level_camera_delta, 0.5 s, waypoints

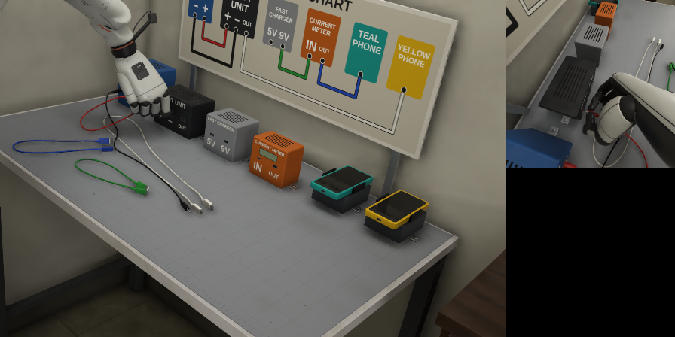R -193 625 1574, 4 84 55, 67 38 -63, 0, tips 24 55 154, 27 80 157, 10 64 89, -15 61 80, -32 60 73. Base. Camera 674, 6 44 90, 99 -14 0

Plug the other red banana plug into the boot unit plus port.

R496502496496498504500t501504498i500497498m500500501r500500500l501499501 B500500500
